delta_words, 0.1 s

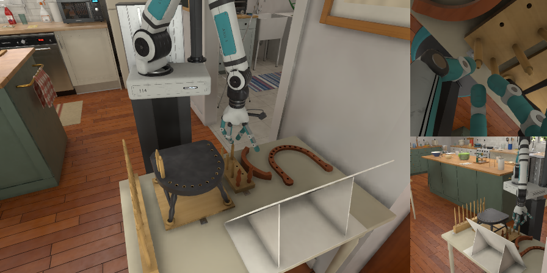R 115 527 737, 0 100 0, -93 0 -37, 20, tips 0 -18 146, 112 -37 129, 11 14 147, -11 15 147, -113 -37 129. Base. Camera 662, 0 58 82, 100 0 0

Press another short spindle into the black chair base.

R away 1 tipaway 0t500500500i500500500m499500499r500500500l500500500
